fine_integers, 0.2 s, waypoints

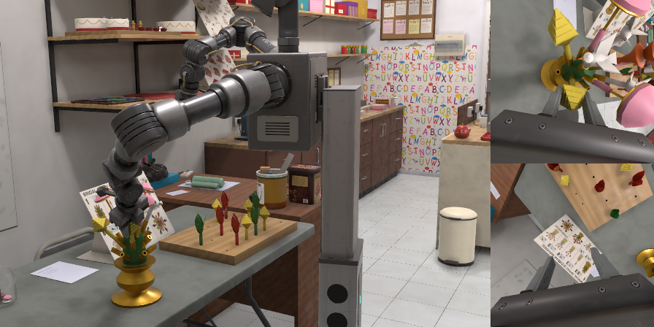R 535 -342 499, 29 -16 -94, -71 62 -32, 68. L 472 249 263, 26 -58 -77, -41 -79 46, 37. Base. Camera -303 1735 769, 27 -94 -19, -96 -27 -2
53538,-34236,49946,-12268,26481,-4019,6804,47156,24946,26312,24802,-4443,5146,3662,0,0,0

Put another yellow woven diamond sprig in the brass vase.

53540,-34242,49941,-12268,26481,-4018,6804,47163,24936,26300,24804,-4443,5153,5062,-4,0,4
